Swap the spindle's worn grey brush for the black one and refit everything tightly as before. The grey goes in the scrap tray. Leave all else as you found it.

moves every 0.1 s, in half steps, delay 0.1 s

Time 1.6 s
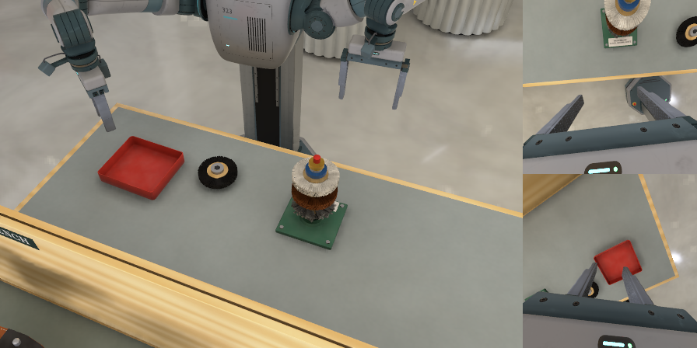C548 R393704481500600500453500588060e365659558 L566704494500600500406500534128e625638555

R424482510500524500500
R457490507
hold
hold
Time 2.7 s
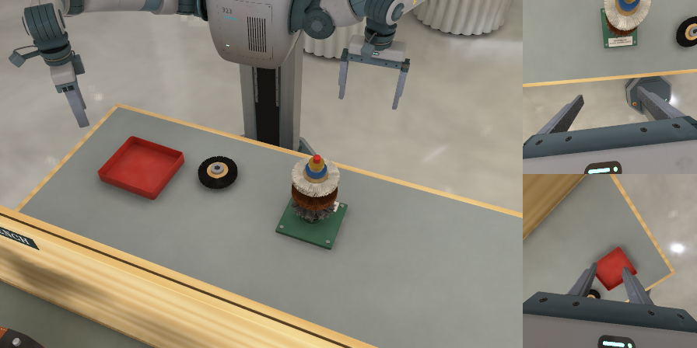C548 R381701482500600500465500594060e361658562 L566704494500600500406500534128e625638555

hold
R498498504
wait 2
B500501500
B500506500
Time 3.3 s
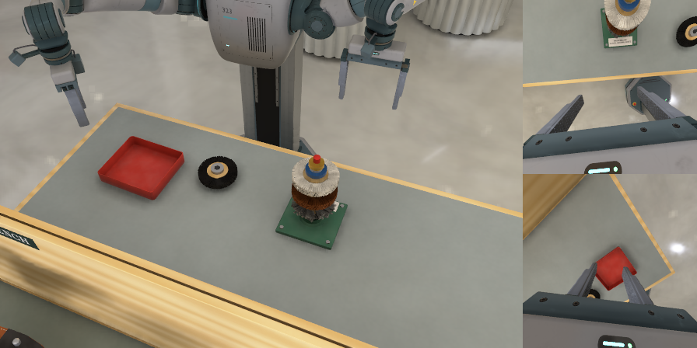C548 R381701483500600500465500594060e361658562 L566704494500600500406500534128e625638555

B500515500
B499526500
B499537501
B499546501
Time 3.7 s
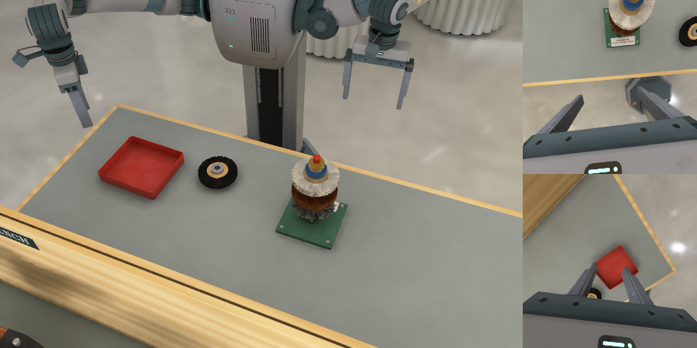C548 R385702481501600500465500594060e366658561 L570704492501600500406500534128e630638554

B499554501
B499560500
B499566500
B499569501
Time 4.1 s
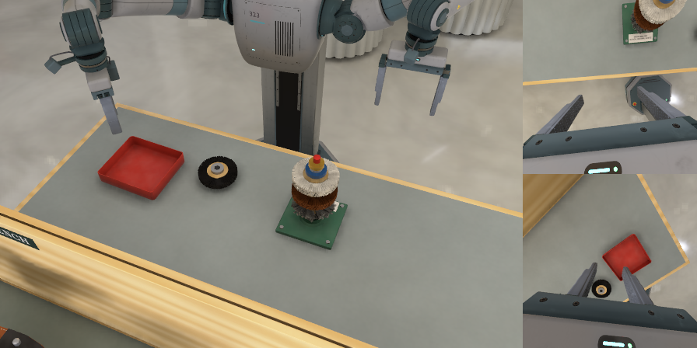C548 R406701474501600500465500594060e386658553 L591704486500600500406500533128e651638547

B499571501
B499571501
B499570501
B498566501
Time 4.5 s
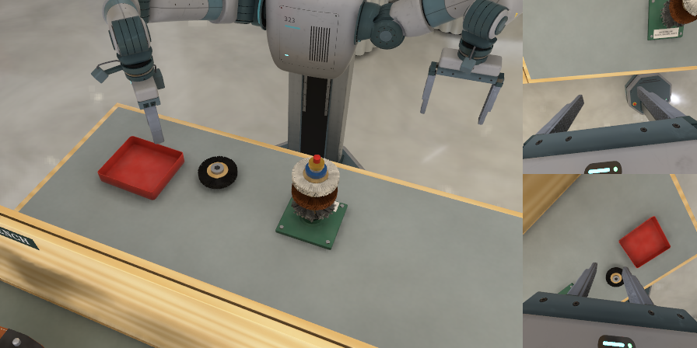C548 R434701464500600500465500594060e414658544 L619704476500600500406500533128e678638538

B499562501
R495500505500500500500 B499556501
R496500503 B499548501
B499539500
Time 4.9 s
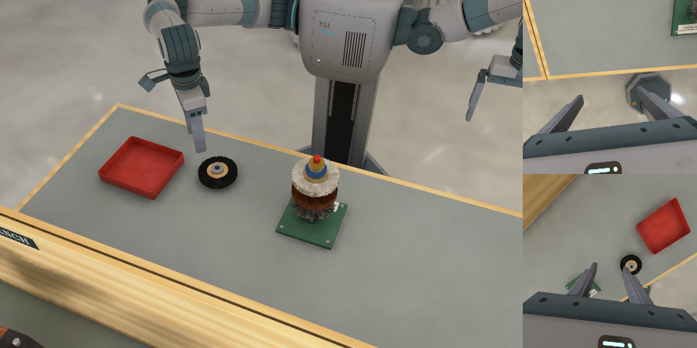C548 R460701456500600500464500593060e438658535 L645704468500600500406500533128e703638530

B500529500
B500519500
B500509501
hold
